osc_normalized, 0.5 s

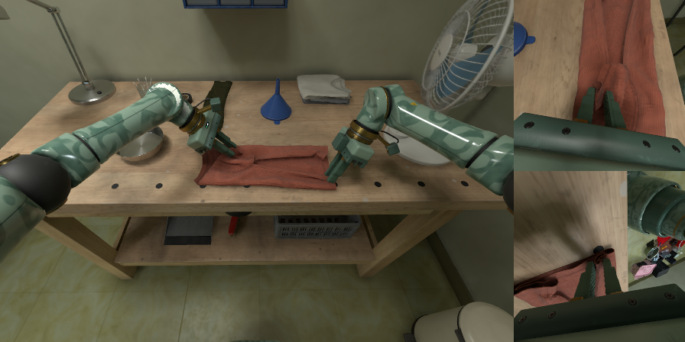R 520 -200 906, -25 37 -90, -96 0 26, 15. L 607 76 920, 5 -64 -77, -97 16 -20, 17. Base. Head 0 50. Camera 140 0 1379, 64 0 -77, 0 -100 0

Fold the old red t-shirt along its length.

[0.058, -0.047, 0.093, 0.000, 0.000, 0.000, 0.67, 0.044, 0.068, 0.079, 0.000, 0.000, 0.000, 0.64, 0.000, 0.000, 0.000, 0.000, 0.000]
